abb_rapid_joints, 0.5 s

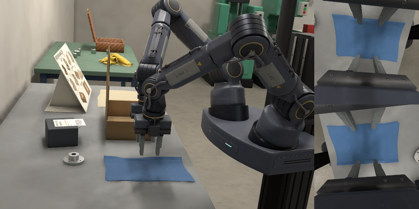R joints -1 47 23 104 -45 43 -24, 448 -43 893, 2 13 -99, 98 -21 0, 40. L joints 4 50 27 97 -43 50 -55, 472 60 893, -3 -13 -99, -98 22 0, 40. Torso joints 546. Base. Camera 907 1130 1392, -37 -88 -28, -93 36 8
T_ROB_R: MoveAbsJ [-1.4,47.4,22.8,103.7,-44.9,43.3,-23.8], vmax, fine, tool0;
T_ROB_R: g_MoveTo 40.4;
T_ROB_L: MoveAbsJ [3.9,50.2,26.7,97.0,-43.0,50.3,-55.3], vmax, fine, tool0;
T_ROB_L: g_MoveTo 40.4;
Set_torso [546.1];
Set_base [0.0,0.0,0.0];

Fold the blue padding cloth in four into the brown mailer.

T_ROB_R: MoveAbsJ [-2.6,53.5,17.0,104.7,-50.1,34.6,-18.9], vmax, fine, tool0;
T_ROB_R: g_MoveTo 70.4;
T_ROB_L: MoveAbsJ [4.8,56.9,23.9,96.6,-48.4,45.0,-54.4], vmax, fine, tool0;
T_ROB_L: g_MoveTo 70.4;
Set_base [0.0,0.1,0.0];
